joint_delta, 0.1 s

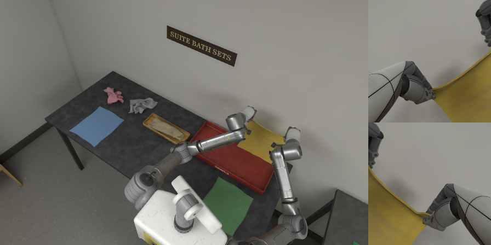R joints 52 34 -28 95 19 -65 38, 837 -195 367, 49 7 -87, 86 12 50, 0, tips 17 39 135, 18 57 136, 7 48 68, -11 47 60. L joints 59 14 -30 85 4 -70 40, 838 27 368, 49 -7 -87, -86 13 -50, 0, tips 18 -46 135, 17 -59 137, 7 -48 68, -11 -47 60. Torso joints 781. Base. Camera -192 -110 1433, 56 32 -77, 55 -83 6

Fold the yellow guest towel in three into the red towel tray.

R511494499455504533487500t503525491i505476490m500500500r500499500 L515491498448498537502500t503476490i505526489m500500500r500500500 B500500500
